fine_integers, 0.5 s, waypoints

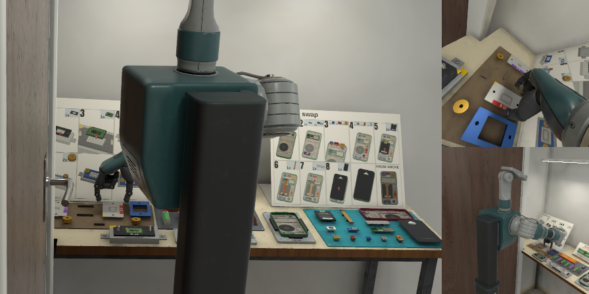R 671 -25 43, -3 3 -100, 23 97 2, 39, tips 15 9 124, 15 84 125, 6 44 74, -10 40 66, -22 39 60. Base. Camera -1098 444 768, 88 -39 -29, -38 -92 9
67126,-2548,4272,-3605,-30853,-342,3924,1496,939,12414,1497,8369,12520,608,4359,7407,-980,4039,6592,-2165,3918,5967,0,0,0

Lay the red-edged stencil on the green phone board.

66836,-2464,957,-3602,-30857,-338,3925,1486,962,12397,1498,8389,12521,609,4360,7418,-980,4040,6598,-2149,3918,5977,-13,3,1
